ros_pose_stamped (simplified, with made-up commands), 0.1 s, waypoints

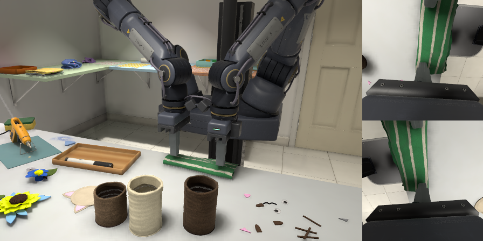R 423 -29 782, 0 0 -100, 100 -2 0, 0. L 428 105 781, 0 0 -100, -100 2 0, 0. Base. Camera 1059 250 1105, -88 -36 -32, -38 92 1
right_pose: {position: {x: 0.4234, y: -0.0293, z: 0.7821}, orientation: {x: 0.714, y: 0.700, z: 0.002, w: 0.001}}
right_gripper: {position: 0.0000}
left_pose: {position: {x: 0.4278, y: 0.1055, z: 0.7813}, orientation: {x: 0.700, y: -0.714, z: 0.001, w: 0.001}}
left_gripper: {position: 0.0000}
base: {forward: 0.0000, left: 0.0000, turn_left: 0.000}

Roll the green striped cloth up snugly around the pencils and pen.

right_pose: {position: {x: 0.4233, y: -0.0294, z: 0.7817}, orientation: {x: 0.713, y: 0.701, z: -0.001, w: 0.000}}
left_pose: {position: {x: 0.4278, y: 0.1053, z: 0.7814}, orientation: {x: 0.700, y: -0.714, z: -0.001, w: 0.001}}
base: {forward: 0.0000, left: 0.0001, turn_left: 0.000}
